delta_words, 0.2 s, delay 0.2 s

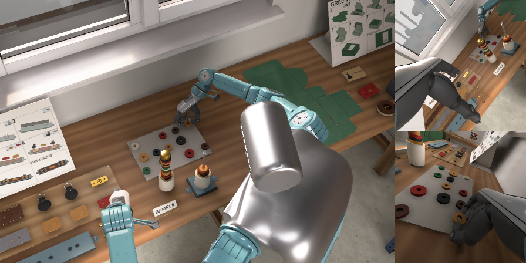R 27 1542 1148, 10 93 -34, -96 0 -28, 13, tips 17 27 106, 17 66 107, 7 44 71. L -150 1204 574, 0 100 0, 22 0 -97, 96, tips 15 12 123, 21 -106 124, 4 -106 125. Base. Camera 1558, 3 81 59, 100 -4 0

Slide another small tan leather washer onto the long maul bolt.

R right 8 up 65 near 58 ccw 4 close 13t501505499i501495499m500500495 L right 0 B500500500
